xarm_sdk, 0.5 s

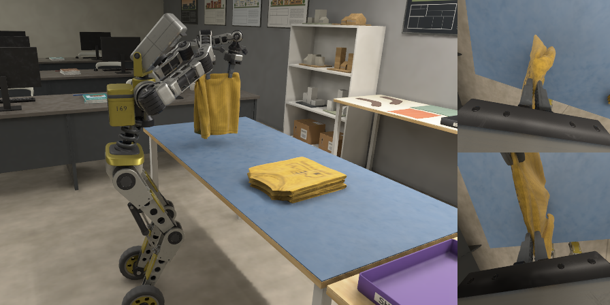R 384 186 374, 9 16 -98, 23 -96 -14, 6. L 515 215 375, -15 11 -98, 23 -96 -14, 7. Base. Camera -118 -1776 646, 29 90 -32, 95 -30 3
right.set_servo_cartesian([383.6, 185.6, 374.4, -171.9, -7.1, 12.3])
right.set_gripper_position(44)
left.set_servo_cartesian([514.9, 214.9, 375.3, -172.0, 6.8, 14.2])
left.set_gripper_position(51)
base.move(0.0, 0.0, 0.0)

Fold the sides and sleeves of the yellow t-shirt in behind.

right.set_servo_cartesian([385.9, 175.7, 392.4, -172.8, -7.3, 12.5])
right.set_gripper_position(31)
left.set_servo_cartesian([517.5, 205.6, 391.6, -172.7, 6.6, 14.1])
left.set_gripper_position(31)
base.move(0.2, 0.0, 0.0)
